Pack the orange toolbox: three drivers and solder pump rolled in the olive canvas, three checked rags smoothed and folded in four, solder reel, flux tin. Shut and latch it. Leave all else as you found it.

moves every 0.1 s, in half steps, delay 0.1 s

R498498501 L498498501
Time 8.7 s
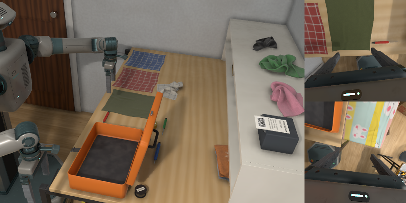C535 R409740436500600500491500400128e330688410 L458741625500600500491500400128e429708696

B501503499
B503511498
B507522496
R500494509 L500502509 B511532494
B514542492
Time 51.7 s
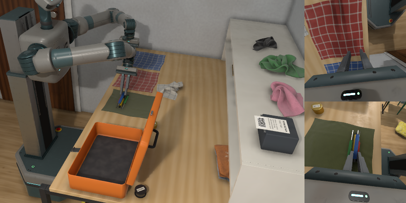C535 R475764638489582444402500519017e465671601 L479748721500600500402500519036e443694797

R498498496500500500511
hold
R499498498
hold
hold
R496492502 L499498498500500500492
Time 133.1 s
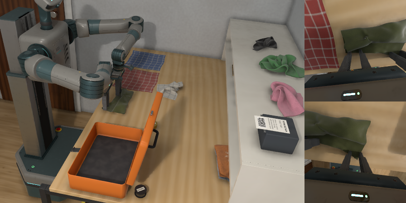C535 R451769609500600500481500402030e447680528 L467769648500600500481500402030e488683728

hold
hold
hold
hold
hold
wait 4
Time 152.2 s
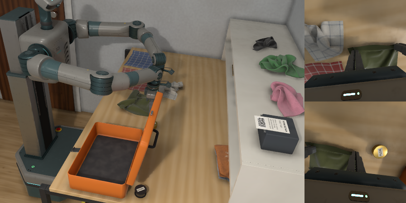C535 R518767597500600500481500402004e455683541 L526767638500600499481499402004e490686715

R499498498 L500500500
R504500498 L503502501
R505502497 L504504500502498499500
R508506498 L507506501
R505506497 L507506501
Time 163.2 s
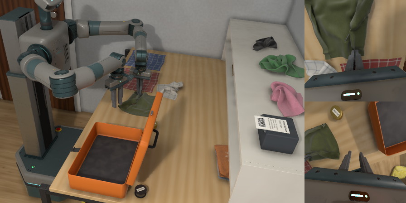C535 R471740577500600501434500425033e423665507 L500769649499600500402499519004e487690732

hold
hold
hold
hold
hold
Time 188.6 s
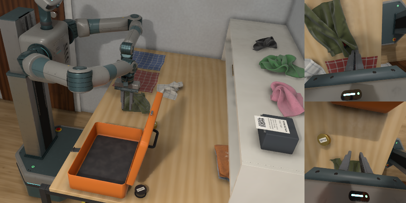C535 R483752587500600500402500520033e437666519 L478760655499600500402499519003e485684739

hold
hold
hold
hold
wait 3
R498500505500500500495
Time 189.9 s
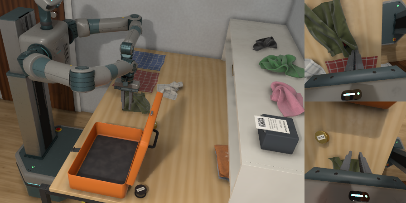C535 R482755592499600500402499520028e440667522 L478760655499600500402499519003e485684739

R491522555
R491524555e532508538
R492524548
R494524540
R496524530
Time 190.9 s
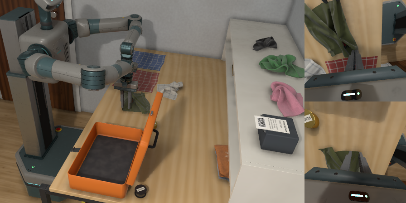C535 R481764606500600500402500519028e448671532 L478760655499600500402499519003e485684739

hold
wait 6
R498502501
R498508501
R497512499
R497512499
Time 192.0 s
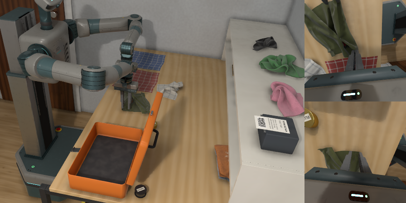C535 R481765606500600500402500519028e448672532 L478760655499600500402499519003e485684739

R497512499501498502500
R498512501
R500512500
R498508501
R497504499
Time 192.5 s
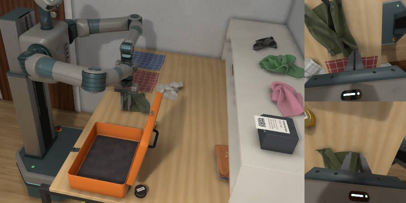C535 R481768606499600500402499519028e449674532 L478760655499600500402499519003e485684739

hold
hold
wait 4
R498498501500500500490
R498498501500500500490
R500498500500500500490
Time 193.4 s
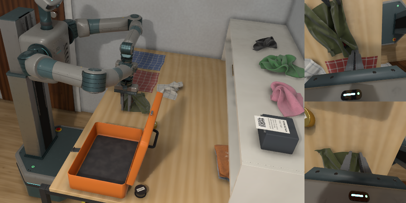C535 R481768606499600500402499519018e449675532 L478760655499600500402499519003e485684739

R500498500500500500491
R497498499500500500491
R497498499499500498494
hold
hold
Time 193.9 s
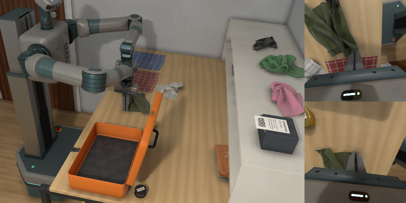C535 R481768606500600500402500519006e449674532 L478760655499600500402499519003e485684739

hold
hold
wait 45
R498496501
R496494502
R496488502
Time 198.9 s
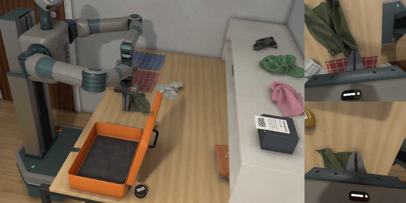C535 R481768606500600500402500519006e449674532 L478760655499600500402499519003e485684739

R494482501
R494476501
R494474501501502502500
R493474504
R493474504
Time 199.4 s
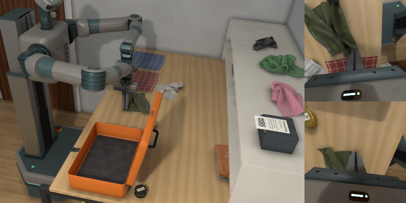C535 R480764606499600500402499519006e448672531 L478760655499600500402499519003e485684739

R491474505
R488476504
R482478505
R479482507e498482505
R478482510e499486503
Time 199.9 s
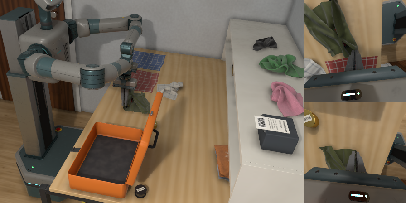C535 R478759607499600500402499519006e447669531 L478760655499600500402499519003e485684739

R478484510e499486503
R476486511
R475490509
R475496509
R475502509
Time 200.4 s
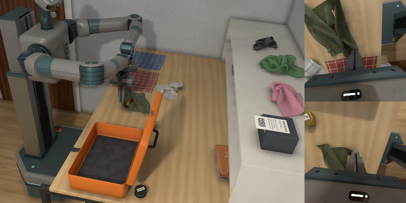C535 R473757609499600500402499519006e447666532 L478760655499600500402499519003e485684739

R476506511
R474508511
R476508511
R478508510
R481506508
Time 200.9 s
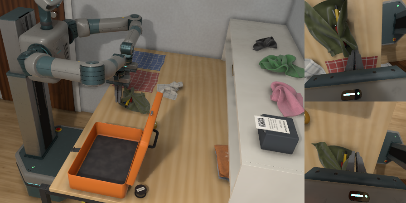C535 R469758611500600500402499519006e448667533 L478760655499600500402499519003e485684739

R487504505
hold
hold
hold
hold
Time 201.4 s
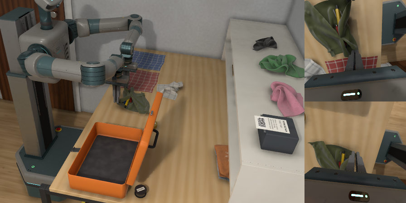C535 R467759612499600500402499519006e448667533 L478760655499600500402499519003e485684739

R496502502
R495506503
R491512505
R488516504
R487520505499500498500
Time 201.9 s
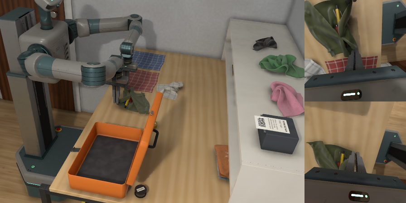C535 R466761613499600500402499519006e449668533 L478760655499600500402499519003e485684739

R487522505
R488522507
R488520507
R489518506
R492512502
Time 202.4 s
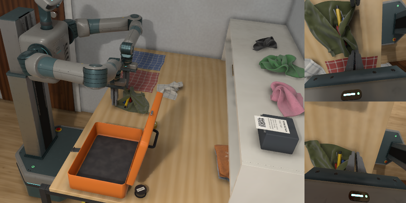C535 R463766614500600500402500519006e450671535 L478760655499600500402499519003e485684739

R494508501
R496502500
hold
hold
hold
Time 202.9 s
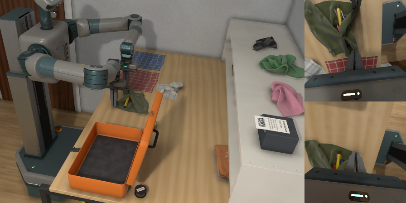C535 R463767614500600500402500519006e450672535 L478760655499600500402499519003e485684739

R498496501500500500524
R497494499
R497490499
R495486498
R495480496e494482497
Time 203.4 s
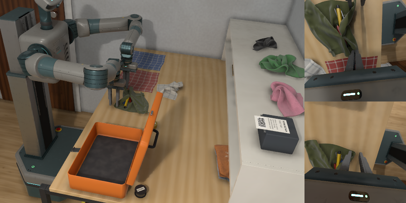C535 R463766614500600500402500519030e450672535 L478760655499600500402499519003e485684739

R499476494502500499500
R507470487
R514468483
R520464478
R523464476
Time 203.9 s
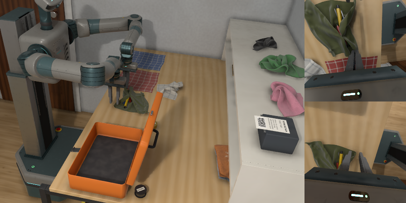C535 R465760611500600501402500519030e447667532 L478760655499600500402499519003e485684739

R521464475
R520468478
R516474483
R509482488
hold
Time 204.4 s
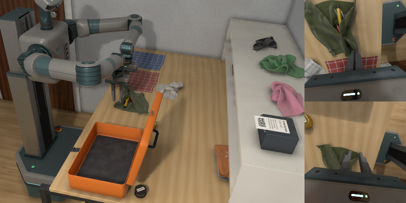C535 R469754606500600501402500519030e444664528 L478760655499600500402499519003e485684739

hold
hold
R502500504500500500493 L500498500
R506502506 L503500501
R512504514 L507500501
R520508521 L510500501
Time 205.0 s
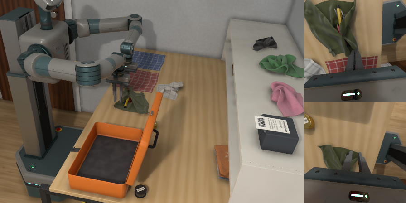C535 R470754607500600501402500519023e445665529 L478760655499600500402499519003e485684739

R526512527 L513500502
R530514530497500499500 L514502501501500497500
R530514531 L516502500
R530516531 L516502500
R526520527e523510535 L514500501
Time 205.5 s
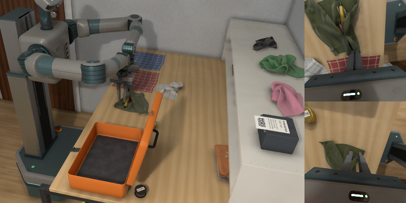C535 R477757613500600499402500519023e450667537 L482761655500600500402500519003e485684739

R521522523e519514526 L513500502
R513524516e515516519
R507524510 L504500503
R503520505
R502514504
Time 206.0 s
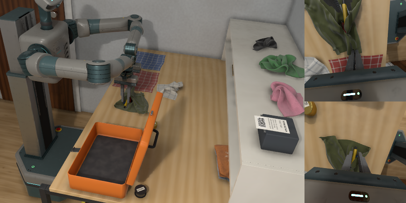C535 R480763617500600499402500519023e453670541 L484761656500600500402500519003e485685740

L500498500
R498500501
hold
hold
hold
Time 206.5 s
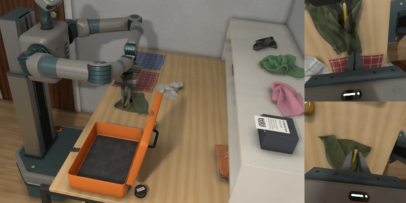C535 R480763617500600499402500519023e454670541 L485761656500600500402500519003e485685740

R497500499
R497506499
R497510499
R497512499
R500510500
R497512499
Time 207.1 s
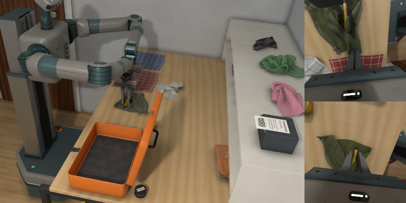C535 R480766617500600499402500519023e454672541 L485761656500600500402500519003e485685740

R497510499
R497506499
hold
hold
hold
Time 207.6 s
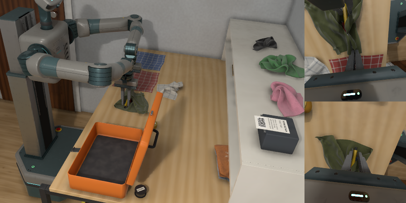C535 R480767617500600499402500519023e454673541 L485761656500600500402500519003e485685740

R497498499
hold
hold
hold
hold
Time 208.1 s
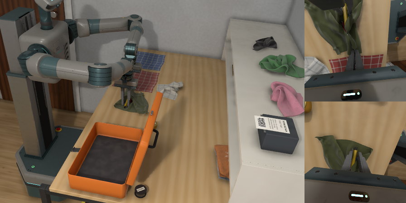C535 R480767617500600499402500519023e454673541 L485761656500600500402500519003e485685740

hold
hold
R498498501500500500477
hold
hold
